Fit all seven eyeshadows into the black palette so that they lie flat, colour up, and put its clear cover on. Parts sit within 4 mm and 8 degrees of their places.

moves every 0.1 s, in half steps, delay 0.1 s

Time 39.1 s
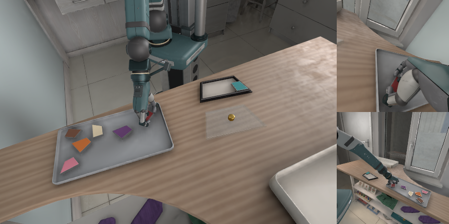C551 R474630351522597490463499407021t517522606i517572608m506543575e475522450

R490502498491526482500
R494500500493516488500
R498498500498504496500
R500494500502496504500
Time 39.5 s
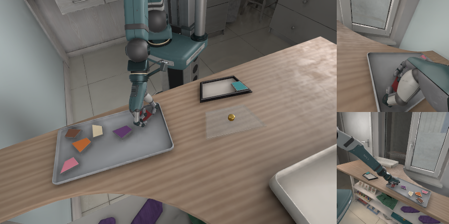C551 R473630350531593481449499414021t517522606i517572608m506543575e474522450

R502486500504494506500
R502480500502494504500
R502484500
hold
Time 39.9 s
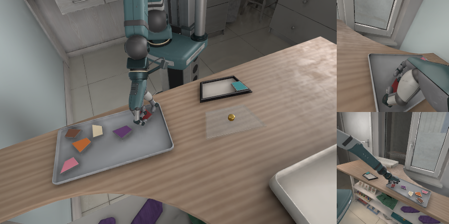C551 R474627350529594483452499412021t517522606i517572608m506543575e474522452

hold
R500506502504492506500
R500512504507486512500
R500516504506488510500
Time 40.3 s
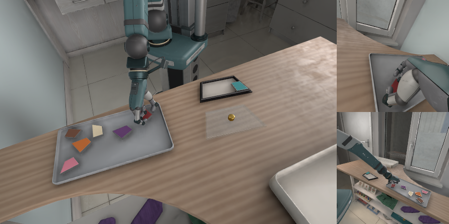C551 R474627350527595486456499410021t517522606i517572608m506543575e475521452

R500516502502496502500
R498510500496508494500
R494504498493520486500
R490502498489526479500
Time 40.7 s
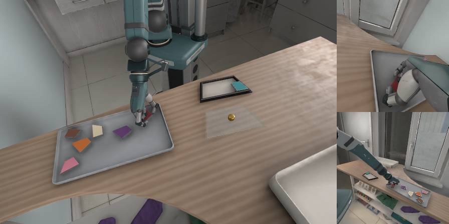C551 R473630350527595486455499411021t517522606i517572608m506543575e474522450

R490500498485530477500
R490500498483528477500
R490500498483526477500
R492502500485520481500
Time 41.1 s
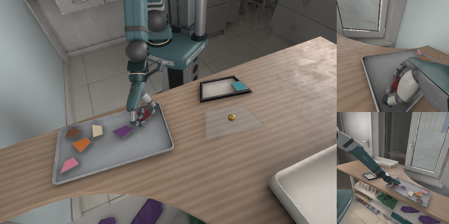C551 R472630349537588470438499421021t517522606i517572608m506543575e474522451

R494500500489514487500
R498498502498504498500
R500496502504496504500
R502486500506492506500
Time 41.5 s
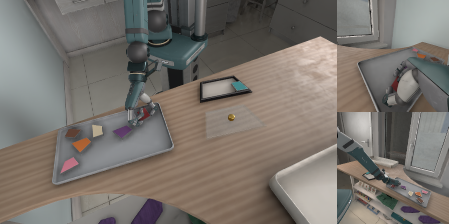C551 R471629349540584463433500426021t517522606i517572608m506543575e474522450

R502478500504494506500
hold
R500494500
R500500498502500500500
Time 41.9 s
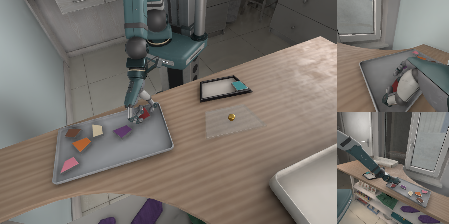C551 R471626349539586466435499424021t517522606i517572608m506543575e474521453

R500500500
hold
R500498500500498502500t499495500i499506500
R498488498500492508500t498488509i498515513
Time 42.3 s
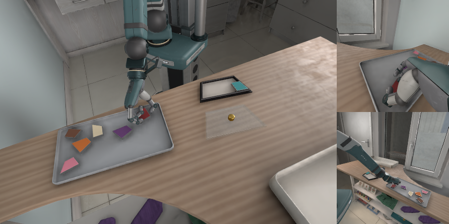C551 R471626349539586467435500424021t517522606i517572608m506543575e474521453

R496476494501484518500t499482516i498526518
R494466492501474528500t499472515i500525513
R493462488502466538500t499477508
R494472490502460544500t500485502i501507499
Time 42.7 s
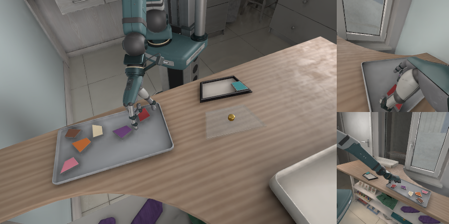C551 R470622348530591472447491415060t515497623i515601625m506543575e474521455

R496482490502458546500
R498490492502458546500
R498494494502458546500t500499500
R500498498502456546500
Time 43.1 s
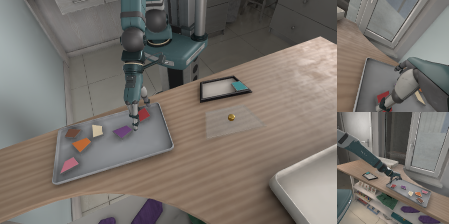C551 R468618346506598479480480404071t515488623i515606624m506543575e474520456

R500498500502456546500
R500500502502460544500
R500504504500464540500
R500506504500468534500
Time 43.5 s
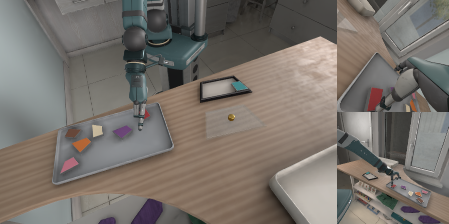C551 R467618346481596478515480403072t515488623i515606624m506543575e475520456

R500506504501474528500
R500504506501480522500
R500504504501486516500
R500502502
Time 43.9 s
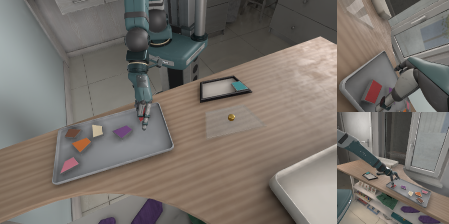C551 R467619347467591473535486407072t515488623i515606624m506543575e475520456

R500500500500498502500
hold
hold
R498500500500500500500
hold
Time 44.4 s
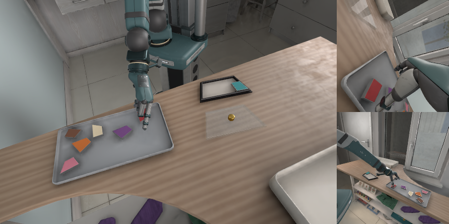C551 R466619347465590473537486408072t515488623i515606624m506543575e475520456

hold
R500500500
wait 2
R500512502
R500522502
R500524500
R502520500
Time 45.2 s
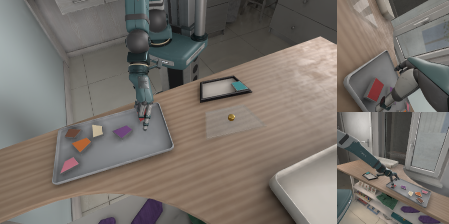C551 R466621347465590473537487408072t515488623i515606624m506543575e475521455

R508512494500498500500
R515504489500496500500
R519500485500496500500
R517498487500496500500
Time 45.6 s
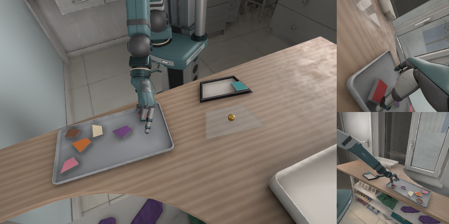C551 R468624346466590472538487409072t515488623i515606624m506543575e475521452

R508488492
R502478500
R500474500
R502480500
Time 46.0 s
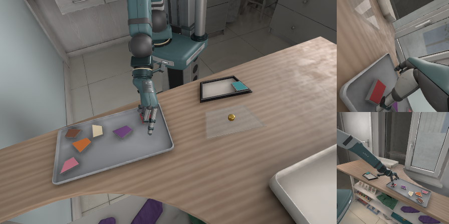C551 R470622344466590472540487409072t515488623i515606624m506543575e476521453

R502488498
R500494500
hold
hold
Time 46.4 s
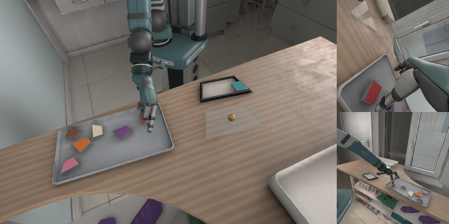C551 R470619344466590472540486409072t515488623i515606624m506543575e476521454

hold
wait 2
R500500506500494506500t500511502i500489502
R497500514501490512500
R497500522501484518500t500512501i500486500
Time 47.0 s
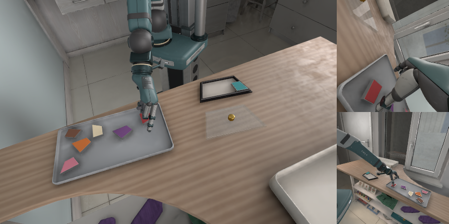C551 R470619345465589471541487410069t515490624i515603624m506543575e476521455

R495502526501482522500t500509498i500489493
R497506524501482522500t500508493i500489488
R497512522503484520500t500510488i500492487
R497516516501488514500t500509485i500497492
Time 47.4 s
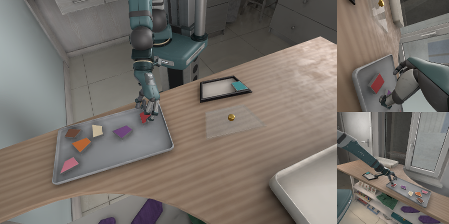C551 R469620350456583467554495416042t516507621i515583617m506543575e476520458

R497518512502492510500t500505494i499500500
R498514506t499504498i500495497m500500498
Rt500501498i500499499m500500499
R500500500500500500500t500503497i501497498m500500499
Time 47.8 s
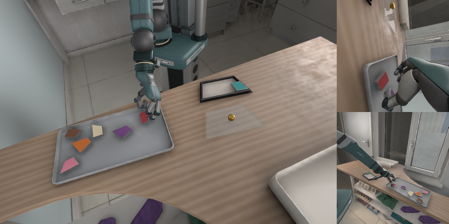C551 R468623352452581465559499419032t515514612i515579611m506543574e476520458

Rt500505497i500497500m500500497
R500502500t500505499i501495500
R500516500m500500497
R500530500t500496499i500504498m500500503
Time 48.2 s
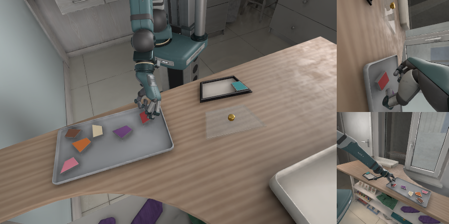C551 R468623352452581465559499419026t515519609i516575611m506544571e476520458

R500532500
R500524500t500495500
R500512502
hold
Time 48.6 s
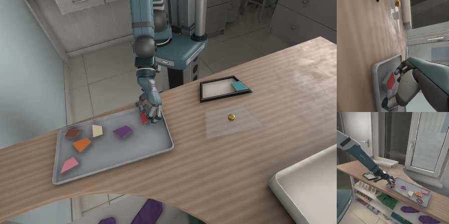C551 R468629352453581465559500419032t515515608i516579609m506544574e476521454

R500500500
hold
Rt501504498i501495499
Rt501505498
hold
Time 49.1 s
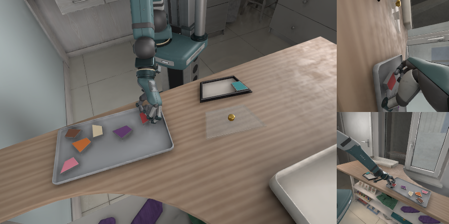C551 R468629352453581465559499419030t516516608i516577608m506544574e476521453

Rt500504499i500497499
Rt500502499m500500499
Rm500500497
R500500500502502498500
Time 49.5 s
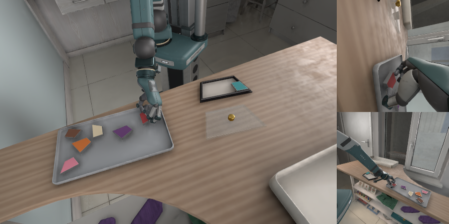C551 R468629352453581465559499419026t516519606i516575608m506544574e476521453

R498498500507510488500t500502500m500500497
R498498498513522479500m500500497
R496498498517530469500i500498500
R496500498518536465500
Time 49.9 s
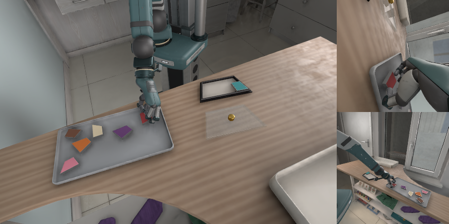C551 R468629352458587475550499414025t516519607i516575607m506544570e476521453

R496500498516540465500
R498500498512542464500
R496500498510544466500
R496500498506544466500
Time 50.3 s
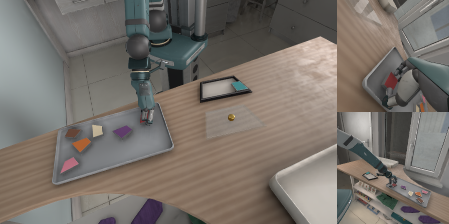C551 R469629352477597494523499403026t516519607i516575608m506544569e475522451

R496502500503544468500
R496502502499544468500
R496502502497546468500
R496502502495544470500
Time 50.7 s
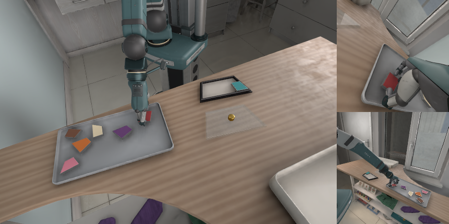C551 R469629352500600499491499400026t516519607i516575608m506544569e474522451

R496502500495536476500
R496502500495526482500i500498500m500500499
R498502502498514490500t500502500
hold
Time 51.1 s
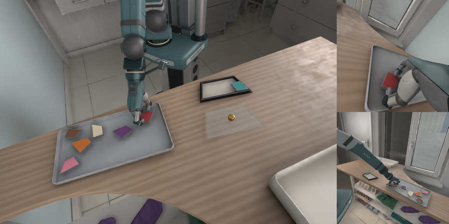C551 R469629352516599494468499405023t516520607i517572607m506544568e474522451

Ri500499500
Rt501502499
Rm500500501
Rt500499500i500502501m500500502
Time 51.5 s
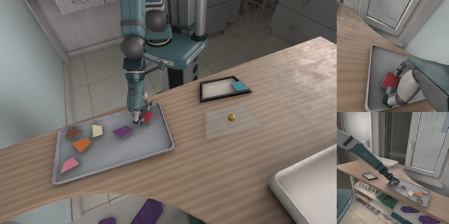C551 R469629352516599494468500405021t516522606i517571607m506544568e474522451

Rt499495502i499506502m500500504
Rt499492502i499508502m500500505
Ri498508503m500500504
Ri499507502
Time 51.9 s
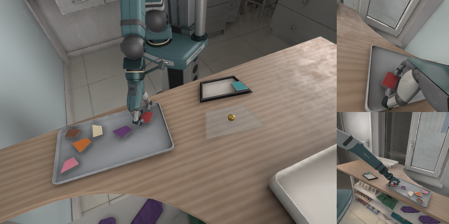C551 R469629352516599494468500405028t516516608i516575607m506543573e474522452

Ri499507502
Ri499506502
Ri499505502
R502506498
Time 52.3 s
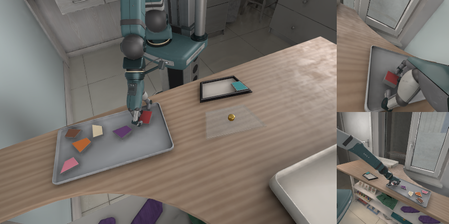C551 R469629352516599494468499405034t516514608i515582609m506543574e474522452

R504504498i500500501
R504500496i501497499
Ri501496499
Ri500497499
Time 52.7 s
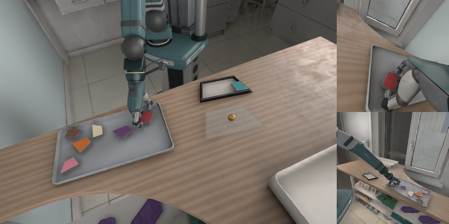C551 R470629352516599494468500405034t516514608i516582610m506543574e474522451

hold
Rt500499501i500500501
Ri500500501
R500498500
R500488500
R500480502
R500484502
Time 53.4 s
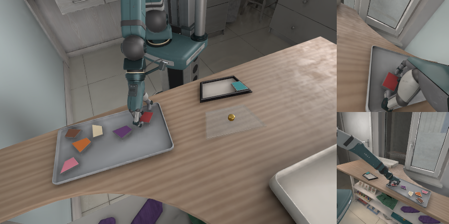C551 R470628352516599494468500405033t516514609i516580610m506543574e474522451

hold
hold
R504500496502484510500t500501499i500500499
R508504492503472518500
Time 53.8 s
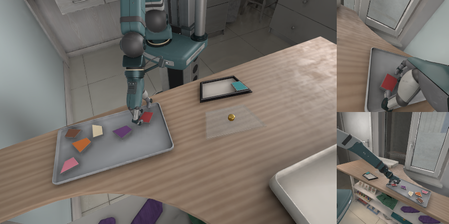C551 R470626352516599494468500405033t516514609i515580610m506543574e474521453

R506512492503478516500
R502518498502490506500
R502512500
hold
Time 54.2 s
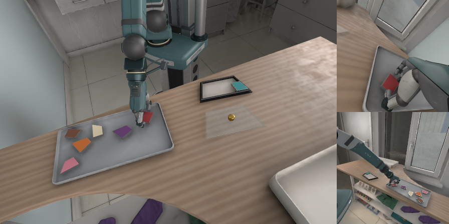C551 R470629351507600498481499402032t516515608i516580609m506543574e474522450

hold
hold
Rt501504498i501495498
Rt501505498
Rt500504499
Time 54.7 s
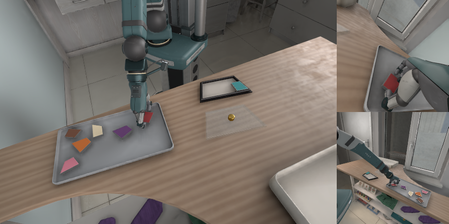C551 R470629351507600498481499402031t516515608i516579609m506543574e474522450

Rt500501500i500499500
Rt500502500i500498500m500500498
Rm500500497
Rt500503499i500497499m500500497
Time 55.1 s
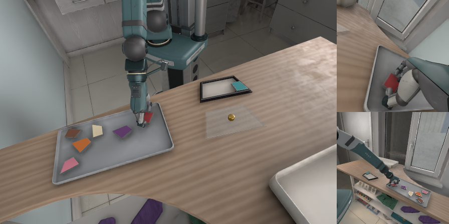C551 R470629351507600498481499402026t516519607i516575607m506544574e474522450

R498500500498508494500m500500497
R498500500499518488500m500500497
R498500502497520486500m500500497
R498500502496516490500m500500497
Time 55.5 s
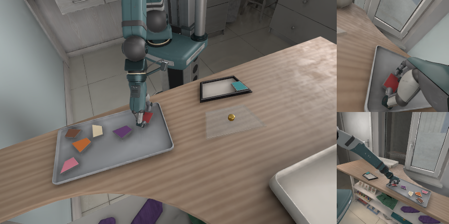C551 R470629351511599496476499403026t516519607i516575607m506544570e474522450

R498500502498508494500
hold
hold
R500500500
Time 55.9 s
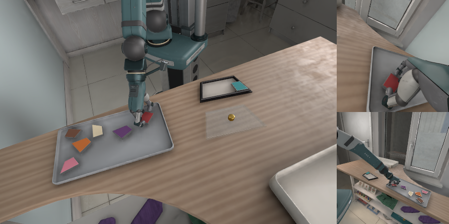C551 R470629351516599494469499405026t516519607i516575607m506544567e474522450

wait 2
R508482504500498500500
R522464509500496500500
R545448520500490500500
R567446529500486500500
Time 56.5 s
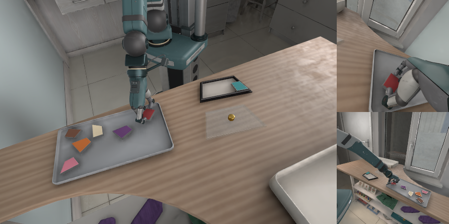C551 R473624352516599494471499404026t516519606i516575607m506544567e475521453

R586456538500482500500
R600472545500478498500
R608488547500474500500
R612496547500472500500
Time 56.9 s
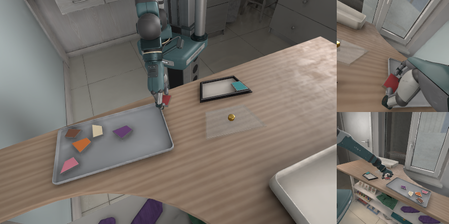C551 R491617360517598496484499401026t516519606i516575607m506544567e477518465

R612500547502472498500
R612502549502472498500
R604510545502474498500
R594522540500476498500
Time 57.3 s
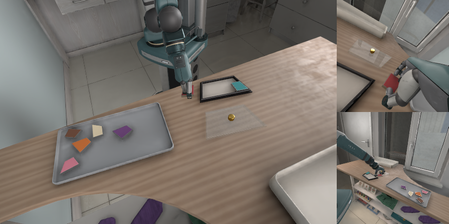C551 R512617370517599500504499400026t516519606i516575607m506544567e479518470

R577532534500482498500
R561536525500486498500
R545532520500490498500
R531526513500492500500
